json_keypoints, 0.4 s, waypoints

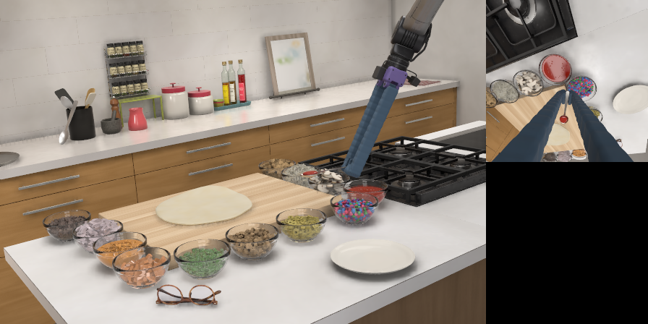R 799 -147 142, 19 39 -90, -90 44 0, 5. Camera -401 1040 602, 81 -54 -25, -57 -82 -7
{"arm": {"points": [775.9, -193.7, 250.6, 810.3, -152.7, 142.5, 787.7, -141.5, 142.4]}}

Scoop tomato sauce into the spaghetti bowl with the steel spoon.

{"arm": {"points": [798.1, -95.3, 246.8, 829.4, -50.3, 139.6, 811.1, -42.1, 139.6]}}
